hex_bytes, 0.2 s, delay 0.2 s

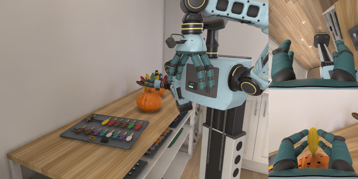R 97 379 1670, -88 2 48, 45 37 81, 20, tips 19 -19 130, 19 17 130, -19 21 131, -19 -22 131. L 164 129 606, 0 100 0, -53 0 85, 112, tips 19 66 131, 19 -66 131, -19 -66 131, -19 66 131. Base. Camera 587, 0 25 97, 100 1 0

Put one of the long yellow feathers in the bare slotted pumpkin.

800800800800800800BE68017E78018008148018008268018007EB800800800800800800800000800800800800800800800800800800800800800800800
